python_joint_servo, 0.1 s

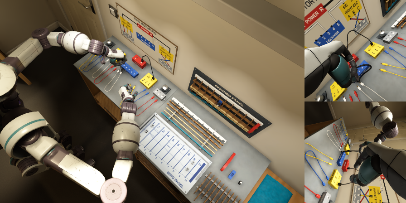R joints 106 80 -94 124 97 -18 -71, 663 -257 203, 74 11 -66, -2 99 15, 14, tips 21 34 154, 23 82 155, 9 54 93. L joints 97 32 -73 106 49 -78 52, 750 -21 182, 0 -1 -100, -94 33 0, 0, tips 24 -49 134, 28 -67 135, 9 -56 79. Torso joints 468. Base. Camera 286 -821 1421, 30 31 -90, 70 -71 -1
right.servo_j([1.857, 1.401, -1.637, 2.167, 1.689, -0.312, -1.241])
right.gripper.move(0.014)
right.move_thumb(0.021, 0.034, 0.154)
right.move_index(0.023, 0.082, 0.155)
right.move_middle(0.009, 0.054, 0.093)
left.servo_j([1.691, 0.561, -1.265, 1.853, 0.863, -1.355, 0.902])
left.gripper.move(0.000)
left.move_thumb(0.024, -0.049, 0.134)
left.move_index(0.028, -0.067, 0.135)
left.move_middle(0.009, -0.056, 0.079)
torso.move(0.468)
base.move(0.000, 0.000, 0.000)

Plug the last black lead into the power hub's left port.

right.servo_j([1.858, 1.379, -1.641, 2.168, 1.620, -0.308, -1.168])
right.gripper.move(0.013)
right.move_thumb(0.022, 0.034, 0.154)
left.servo_j([1.720, 0.531, -1.253, 1.854, 0.820, -1.486, 1.049])
left.gripper.move(0.001)
left.move_thumb(0.026, -0.063, 0.126)
left.move_index(0.030, -0.054, 0.129)
